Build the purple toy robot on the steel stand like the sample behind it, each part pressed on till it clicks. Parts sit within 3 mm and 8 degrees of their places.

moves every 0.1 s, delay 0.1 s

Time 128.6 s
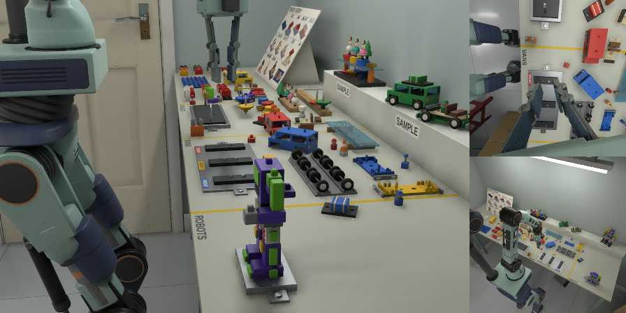C518 R489545536500600500589500545025e435406524

R494504564501495500500
R493505565501495500500
R493504565501495500500
R493504563501495500500
R492504564501495500500
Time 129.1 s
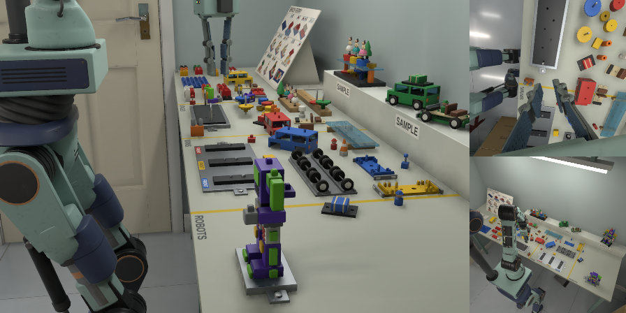C518 R484547572500600500585500553024e440410536

R492504565501495500500e510513533
R493504564501495500500
R493504564501495500500
R492504565501496500500
R492504564500496500500
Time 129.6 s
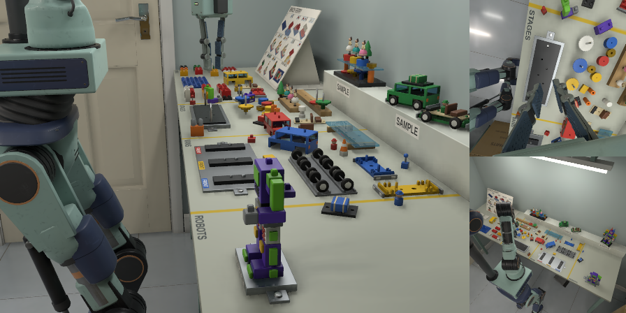C518 R480549607500600500579500561025e446417554

R493505563
R493508563501498499500
R493518557501498499500
R494528547
R498529527502499500500
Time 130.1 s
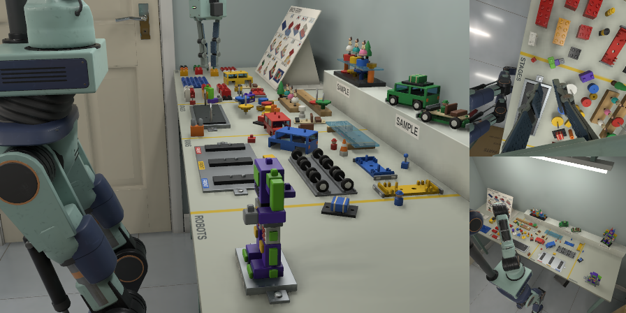C518 R475554641500600499576501565025e449433575

R500525509
R501514500
hold
hold
hold
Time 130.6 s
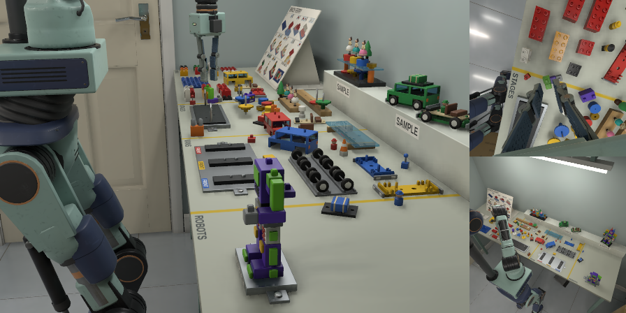C518 R474564648500600500575500566025e451441582

hold
hold
R499509500
R499518501
R499520501499499500500
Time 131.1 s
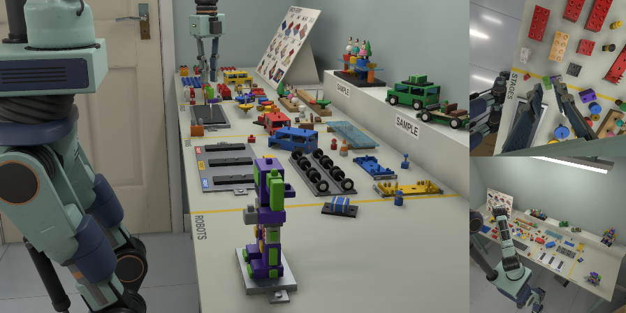C518 R474567648500600501575500566025e451442582

R500515500
R500508500
hold
hold
R500500500500500500482
hold
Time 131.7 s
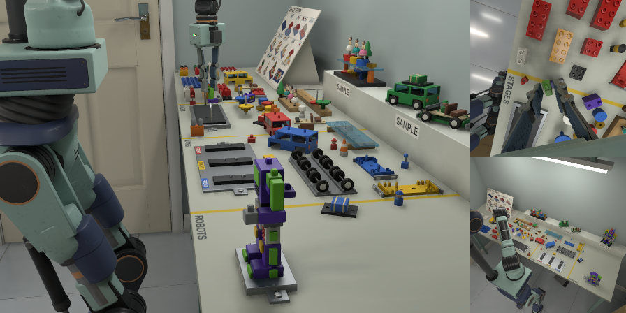C518 R474572648500600500575500566024e452446584

hold
hold
hold
hold
hold
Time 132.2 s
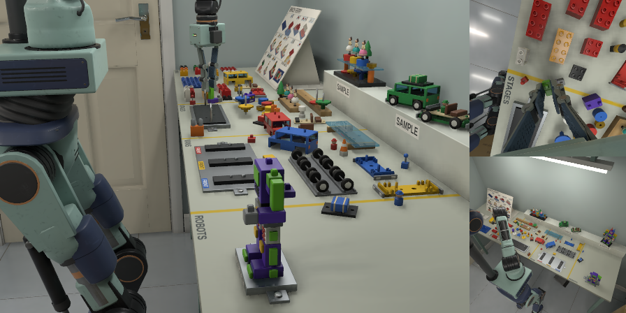C518 R474572648500600500575500566015e452446585

hold
R500484500
R500467498
R501454489500502500500
R503453477500504500500e488465474
R505464460500507500500
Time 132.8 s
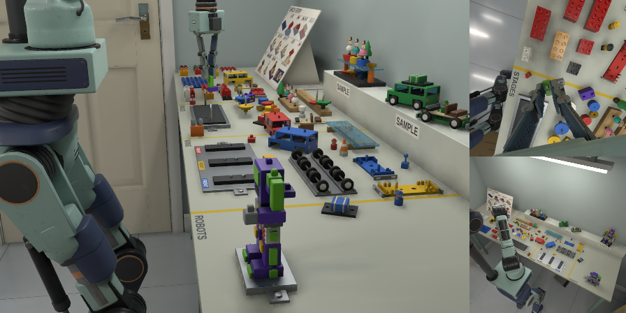C518 R474560646500600500576500566015e450438579

R506480444499511501500
R508490436499516501500
R508494436499521501500
R508496436499526500500
R508496435499530500500
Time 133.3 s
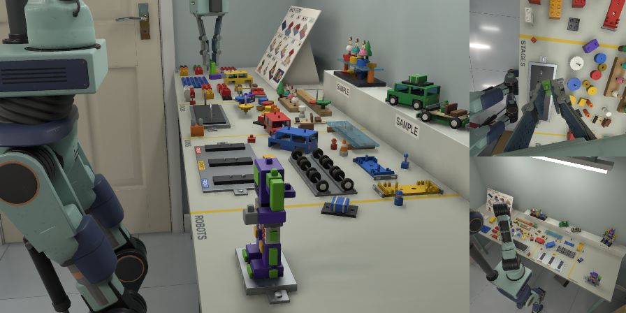C518 R478549617500600501589500545015e445420560

R508496435499533500500
R508495436499534500500
R508495436499534501500
R508495436499534501500
R508496436499534500500
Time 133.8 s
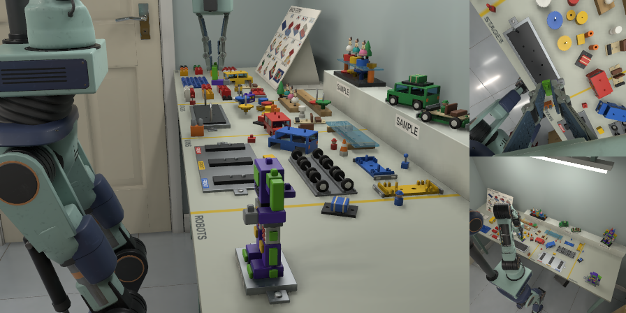C518 R482546582500600501599500484015e438410544

R507496437499534500500
R508495436499534500500
R508495435499534500500
R508496435499534500500
R508496437499534500500
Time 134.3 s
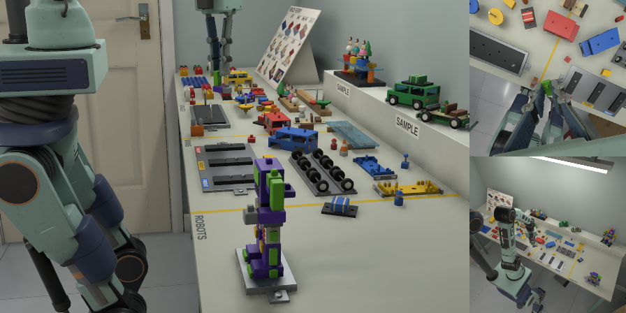C518 R487544546500600501568500427015e432406531

R508495435499534500500
R508495435499534500500
R508495435499534501500
R508496435499534501500e515504493
R509496435499535500500
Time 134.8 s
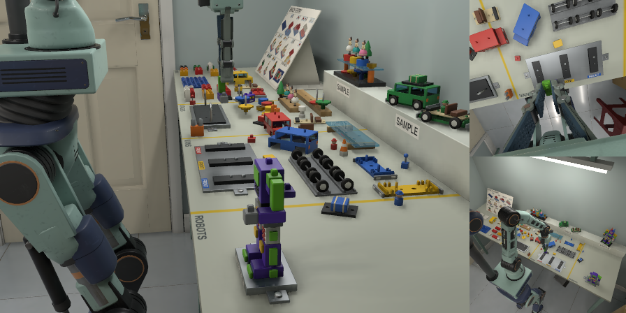C518 R491541512500600501510501401015e434406524

R509495435498535500500
R508495435498534500500
R508496436499534500500
R508496437499533500500
R508495436499533500500
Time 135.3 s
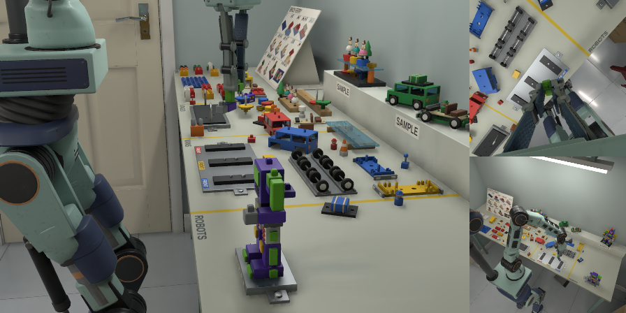C518 R496538476499600501447500415015e446411518

R508495435499534500500
R507496435499532499500
R507496435499529499500
R508495435499525500500
R509496436499519500500
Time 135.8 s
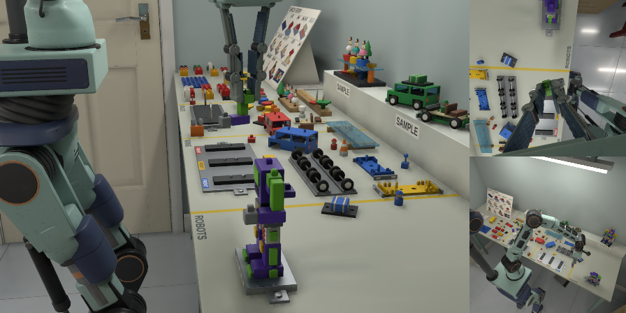C518 R501536441499600501408500461015e461422504

R508499438499514499500e518532464
R506508446499509499500
R505519458499505499500
R504525476499502499500
R502523493
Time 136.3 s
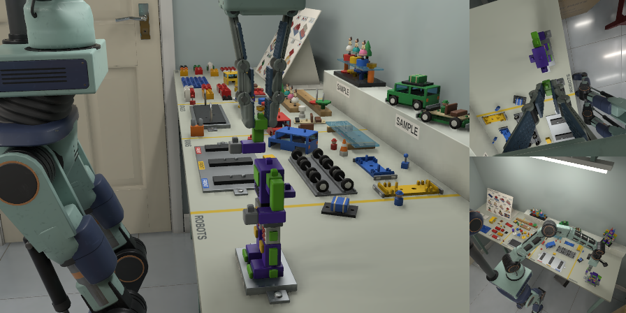C518 R505539410499600502401499485015e471440484

R500513501
R500504502499500500500
hold
hold
hold
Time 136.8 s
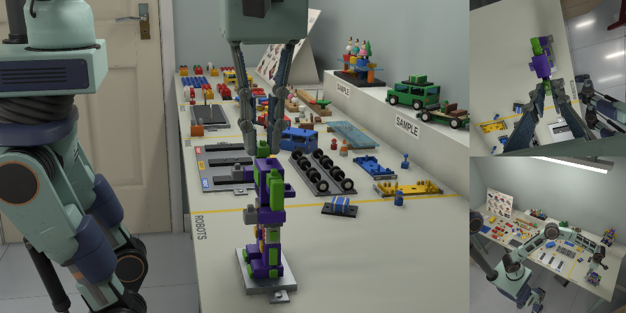C518 R505545408500600500401500486015e472443482

R501500498
R501500496500501500500
R500503496
R500505499
R500506500
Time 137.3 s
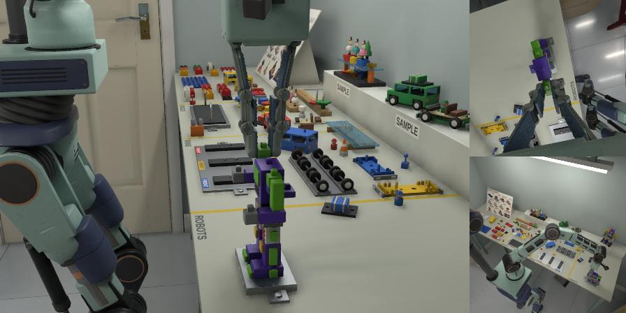C518 R506546407500600500401500487015e472444481

R500505501
R500504500
hold
hold
hold
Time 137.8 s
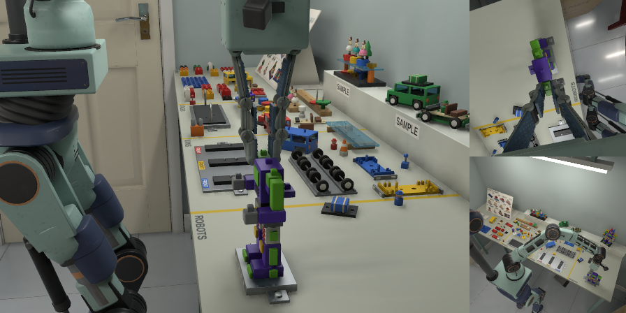C518 R506548407500600500401500487015e473445481

R500500500
R500502500
R500505500
R500506500
R500507500
R500509500
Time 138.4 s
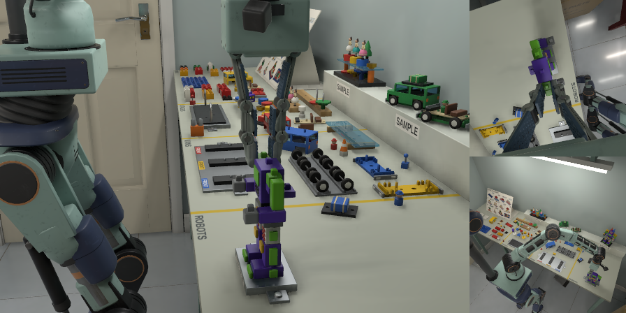C518 R506549407500600500401500487015e473445481

R500509500
hold
hold
R500505500
R500501500501500501510
R499501500501500500509
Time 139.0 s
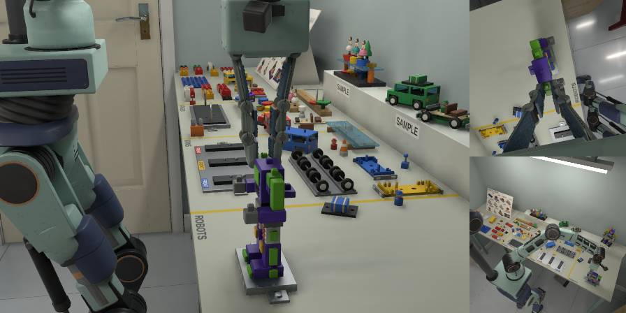C518 R506549407500600500401500487015e473445481

hold
hold
R501497500
R501485500
R500473503500499500514
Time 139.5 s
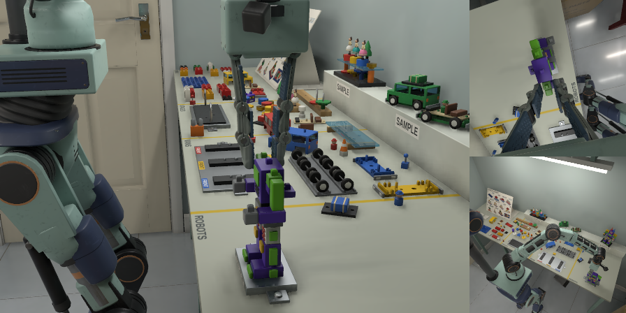C518 R506548407500600501401500487024e473445481

R501472516500497500500
R503481532500494501500
R505494548500485501500
R505506558500476501500
R505512561500470500500e493478534
